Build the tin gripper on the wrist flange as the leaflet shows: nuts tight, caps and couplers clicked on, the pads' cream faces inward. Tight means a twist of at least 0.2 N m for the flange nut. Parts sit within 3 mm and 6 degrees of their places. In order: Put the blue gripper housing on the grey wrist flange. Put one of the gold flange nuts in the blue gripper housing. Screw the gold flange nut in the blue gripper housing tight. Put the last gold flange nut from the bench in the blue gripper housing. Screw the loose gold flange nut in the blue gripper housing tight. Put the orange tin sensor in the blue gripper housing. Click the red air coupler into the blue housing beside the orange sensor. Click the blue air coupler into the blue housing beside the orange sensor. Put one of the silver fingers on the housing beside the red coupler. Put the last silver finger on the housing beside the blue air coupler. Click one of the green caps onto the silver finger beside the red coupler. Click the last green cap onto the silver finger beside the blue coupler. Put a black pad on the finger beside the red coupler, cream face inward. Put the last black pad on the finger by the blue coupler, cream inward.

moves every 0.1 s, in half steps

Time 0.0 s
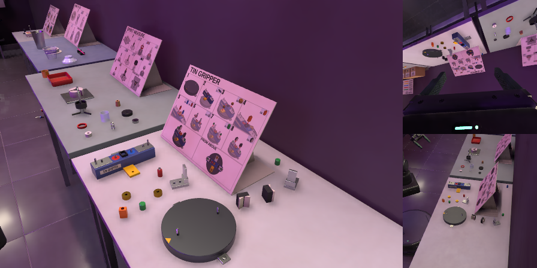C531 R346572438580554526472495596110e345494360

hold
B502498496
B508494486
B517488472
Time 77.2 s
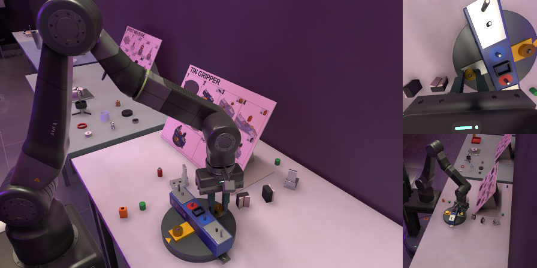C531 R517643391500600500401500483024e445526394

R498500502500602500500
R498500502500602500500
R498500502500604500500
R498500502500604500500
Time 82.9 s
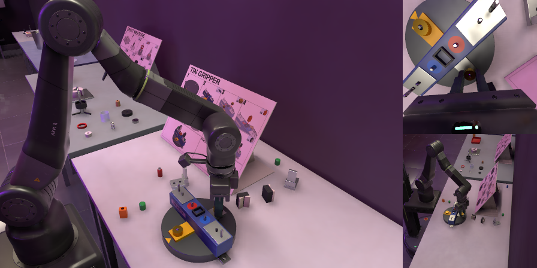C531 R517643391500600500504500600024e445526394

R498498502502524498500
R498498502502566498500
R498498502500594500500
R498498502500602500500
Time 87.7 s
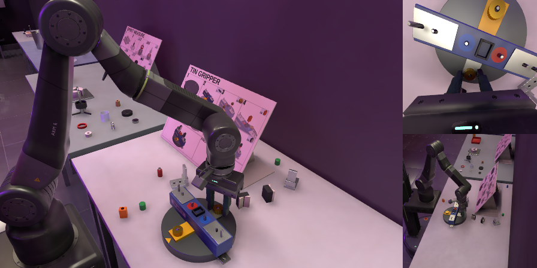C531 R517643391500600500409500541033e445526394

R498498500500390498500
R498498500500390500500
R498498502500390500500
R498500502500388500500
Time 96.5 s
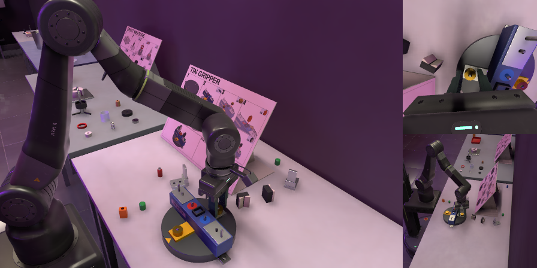C531 R516644391500600501449501414033e445526394

R498500500498388500500
R498500502500388500500
R498498500500390500500
R498498500500390498500
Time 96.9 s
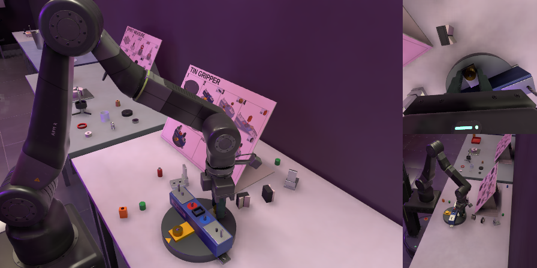C531 R517644391500600500530501405033e445526394

R498498500500390498500
R498498502500390500500
R498498502498390500500
R498500500498390498500
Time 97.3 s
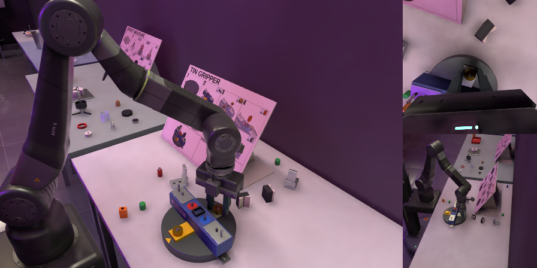C531 R517644391500600500591500458033e445526394

R498498500500390498500
R498498500500390500500
R498498500500390500500
R498500502500390500500
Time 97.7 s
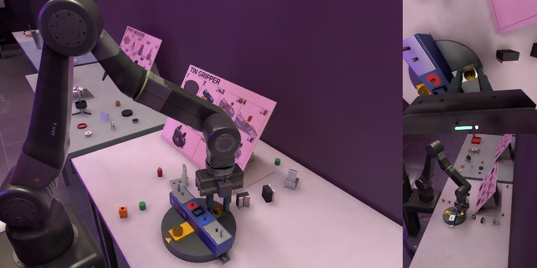C531 R517644391500600501592500540033e445526394

R498498500500390498500
R498498500500388498500
R498498500500388498500
R498500502500398500500
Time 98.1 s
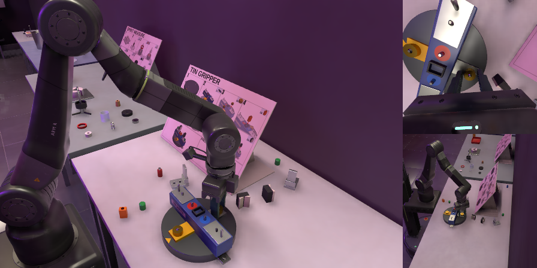C531 R517644391500600501532499595033e445526394

R498498500498438500500
R498498500500478500500
hold
R498500500500500498500
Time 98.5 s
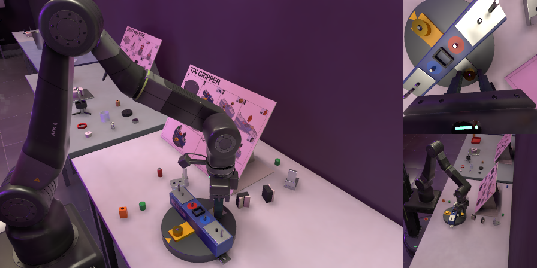C531 R516644391500600501504499600033e445526394

hold
R498498502
R498498502500500500467
hold
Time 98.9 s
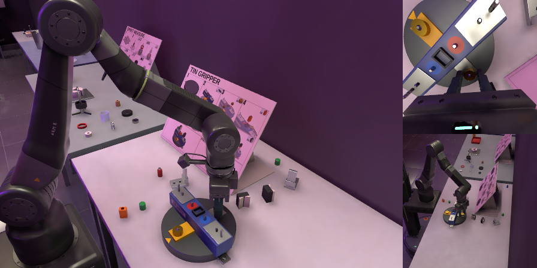C531 R517644391500600501504499600033e445526394

hold
hold
hold
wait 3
R498498502500508500500
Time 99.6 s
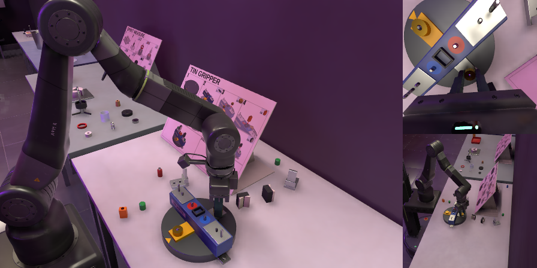C531 R516644391500600501505499600025e445526394

R498498502500546500500
R498498502500586500500
R498498502500602500500
R498498502500606500500
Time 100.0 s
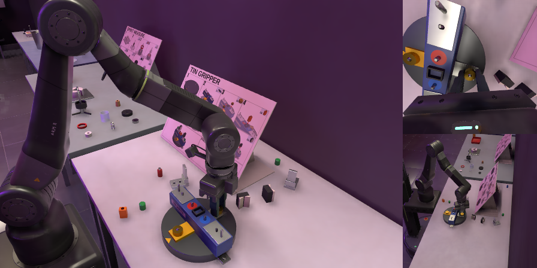C531 R517644391501600500562499578025e445526394

R498498502502608502500
R498498502502608500500
R498498502500606500500
R498498502500606500500
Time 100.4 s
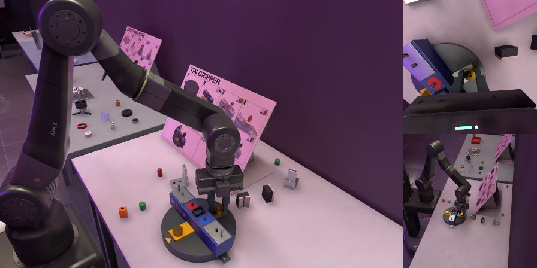C531 R517644391500600500600500509025e445526394

R498498502500608500500
R498498502502608500500
R498498502502606500500
R498498502502606500500
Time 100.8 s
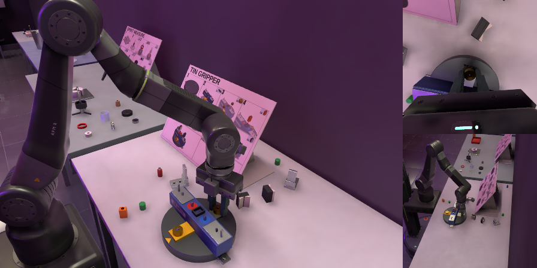C531 R517644391501600500575500434025e445526394

R498498502502608502500
R498498502502608502500
R498498502502608500500
R498498502500606500500
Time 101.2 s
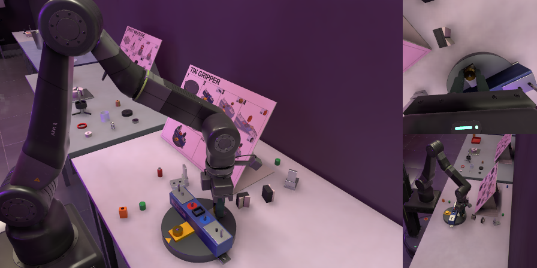C531 R517644391500600500504500400025e445526394

R498498502502606500500
R498498502502608500500
R498498502502608500500
R498498502502606500500
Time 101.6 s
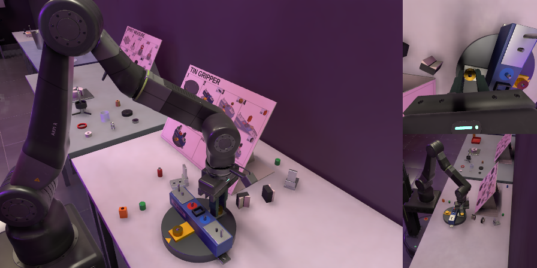C531 R517644391500600500430500428025e445526394

R498498502502606500500
R498498502502608500500
R498498502500608500500
R498498502500608500500
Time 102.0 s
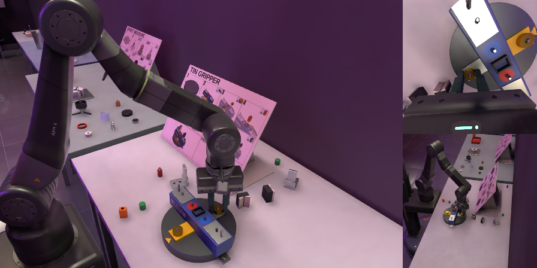C531 R516644391500600500400500500025e445526394

R498498500500608500500
R498498500500602500500
R498500500500566500500
hold
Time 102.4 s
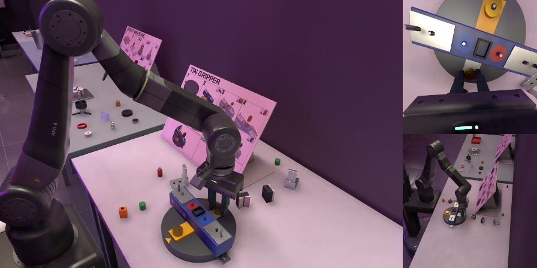C531 R517644391500600500417500555025e445526394

hold
hold
R498500500500516500500
R498500500500528500500
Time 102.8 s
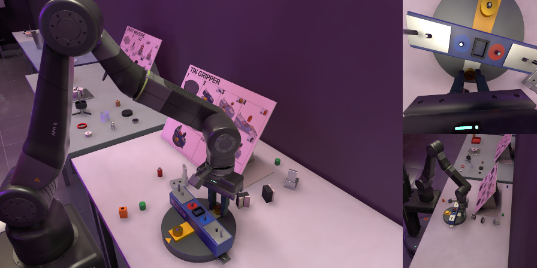C531 R517644391500600500421500561025e445526394

R498498500500520500500
hold
hold
R498498502500502500515
R498498502500502500509
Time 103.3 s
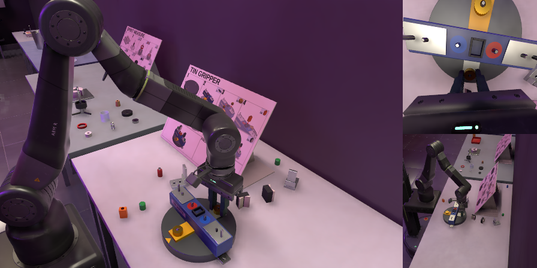C531 R517644391500600500424500565024e445526394

hold
hold
hold
R498500500
hold
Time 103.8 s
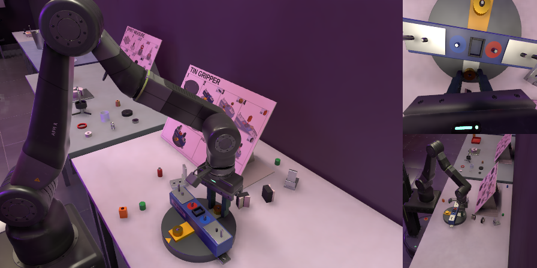C531 R517644391500600500425500566033e445526394

hold
R498498500
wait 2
R498478500500500498500
R498456500501498494500
R492438500501490484500
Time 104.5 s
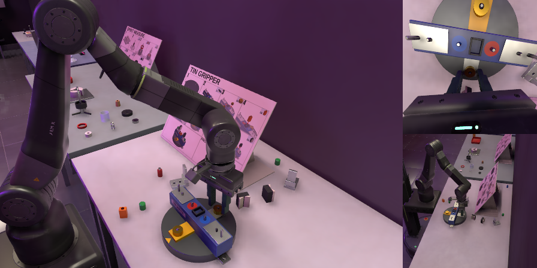C531 R517639391502600501425501566033e442524394

R484432501500484478500
R463434503499480473500
R444442504497478473500
R424458504496474479500
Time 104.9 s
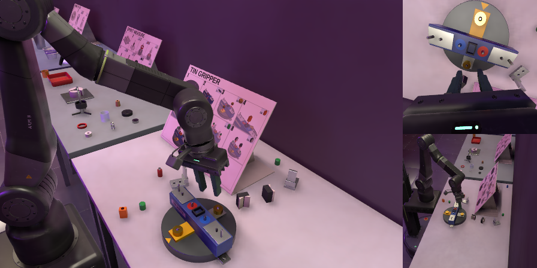C531 R510626392520598501418516554033e420517390

R412474504494472487500
R404488504493470493500
R397496505492468499500
R395500505492468500500
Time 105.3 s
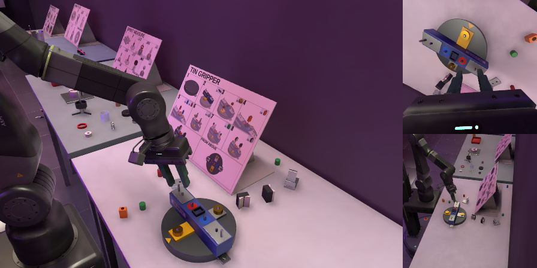C531 R489622393527596502409525533033e396515385

R395500505494468501500
R400506504493470505500
R428510503495478507500
R469506502
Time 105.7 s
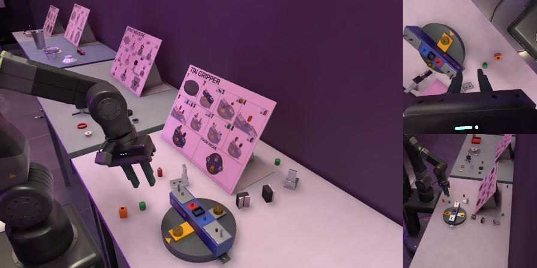C531 R469623393525597503404524512033e378517376

hold
R502500502
hold
hold
hold
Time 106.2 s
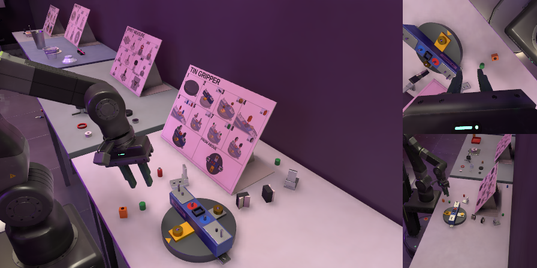C531 R468623394524597503403523511033e378518376

R502500500
hold
R502502500
hold
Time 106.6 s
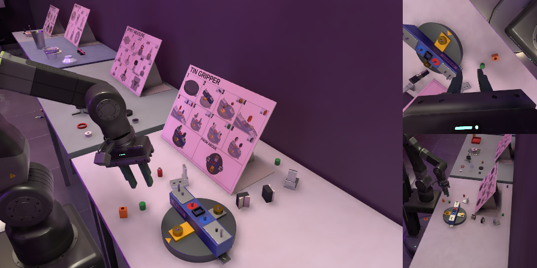C531 R468624393523597503403523511033e378517376

hold
hold
R490506500499496504503
R479514502496492509500
R471522503495488513500
